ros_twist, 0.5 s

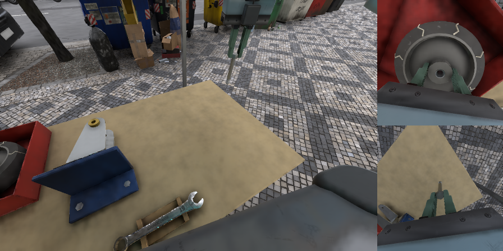R 586 -280 266, 1 0 -100, -26 -97 -1, 18. L 527 515 63, -1 0 -100, 55 -84 0, 54. Base. Camera 215 -21 424, 63 -19 -76, -29 -96 0

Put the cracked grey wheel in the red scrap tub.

right_twist: {linear: {x: 0.000, y: 0.000, z: 0.000}, angular: {x: 0.00, y: 0.00, z: 0.00}}
right_gripper: {position: 0.000}
left_twist: {linear: {x: -0.001, y: 0.000, z: -0.027}, angular: {x: 0.00, y: 0.00, z: 0.00}}
left_gripper: {position: 0.076}
cmd_vel: {linear: {x: 0.000, y: 0.000}, angular: {z: 0.000}}
